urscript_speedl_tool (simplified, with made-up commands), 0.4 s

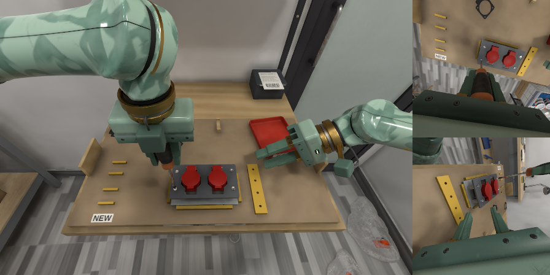R 141 378 250, -82 57 -1, -57 -82 -1, 42. L -74 291 196, 0 100 0, 100 0 3, 30. Base. Head 0 50. Camera 499, 0 77 64, 100 0 0

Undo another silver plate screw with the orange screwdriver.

right: speedl(in_tool([0.000, 0.000, 0.000, 0.00, 0.00, 0.00]), a=5)
right: rq_move(158)
left: speedl(in_tool([0.000, 0.000, 0.002, 0.02, -0.01, 2.23]), a=5)
left: rq_move(255)
set_base([0.000, 0.000, 0.000])
set_head([0.00, 0.00])
